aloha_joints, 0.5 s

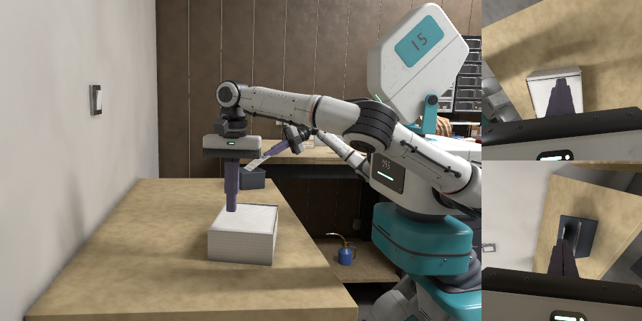R joints 147 117 -105 90 -76 78 -131, 404 -617 135, 85 24 -47, -44 -16 -88, 0. L joints 119 13 -111 49 -59 99 -67, 578 148 140, 0 0 -100, 98 -17 0, 0. Torso joints 195. Base. Camera 602 1004 404, -5 -98 -18, -100 5 2
[2.081, 0.228, -1.945, 0.851, -1.038, 1.722, -1.176, 0.00, 2.570, 2.050, -1.833, 1.563, -1.319, 1.369, -2.287, 0.00, 0.195, 0.000, 0.000, 0.000]

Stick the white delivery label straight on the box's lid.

[2.081, 0.228, -1.945, 0.852, -1.038, 1.721, -1.175, 0.00, 2.544, 1.954, -1.795, 1.812, -1.422, 1.285, -1.899, 0.00, 0.196, 0.000, 0.000, 0.000]
